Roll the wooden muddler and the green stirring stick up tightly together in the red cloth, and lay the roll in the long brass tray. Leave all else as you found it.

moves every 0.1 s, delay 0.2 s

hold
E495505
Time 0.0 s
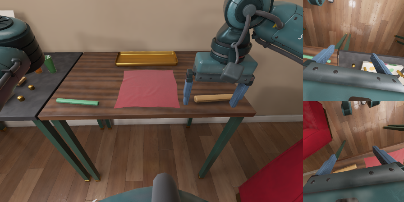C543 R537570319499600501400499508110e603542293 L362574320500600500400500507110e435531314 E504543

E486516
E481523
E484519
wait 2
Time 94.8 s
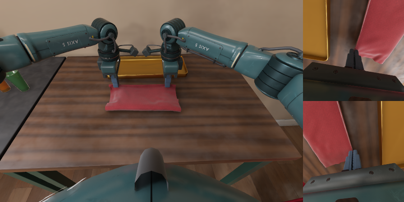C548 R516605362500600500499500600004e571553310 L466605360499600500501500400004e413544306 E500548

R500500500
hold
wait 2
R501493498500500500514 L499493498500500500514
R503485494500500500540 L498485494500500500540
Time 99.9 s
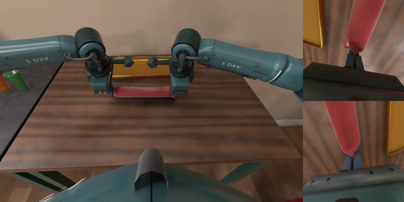C548 R521599347500597526499474597005e590553304 L464598346499597526501526403004e397541297 E500548

hold
hold
hold
hold
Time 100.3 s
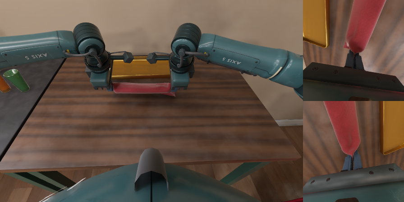C548 R520597349500596527499473596005e589552305 L464596347499596528501528404004e397540297 E500548

hold
hold
hold
R501500510503500500500 L501500511502500500500e503496502
R501501523506500500500 L501501523505500500500
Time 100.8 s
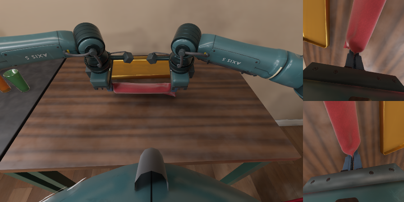C548 R520597349500596527499473596005e589552305 L464596347499596528501528404004e397540297 E500548

R501502539508499500500 L501502538508499500500
R501502551511499500500 L500502551511499500500
R502502557513499500500 L501503557513499500500
R502502557513499501500 L501503557514500501500
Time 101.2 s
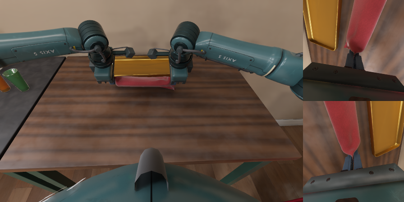C548 R521597361500593536499464593005e588552306 L464596360499593536501536407004e400539299 E500548

R501503554513499501500 L500503555513500501500
R501505550512499500500 L500505550512499500500
R501509541508499500500 L500509541508499500500
R500513533 L499513532
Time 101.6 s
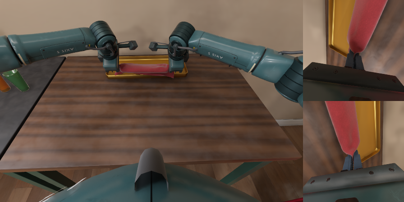C548 R522598385499585552498448585005e581553308 L465598384498585552502552415004e409542304 E500548

R499515528 L499516527
R499516526 L499517526
R499515523 L499516522
R499512518 L499512517
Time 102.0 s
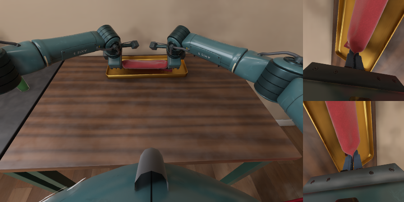C548 R522604399498583556497444583005e571555310 L465604398498583556503556417004e418547308 E500548

R499506509 L499507510
R500502503
hold
hold
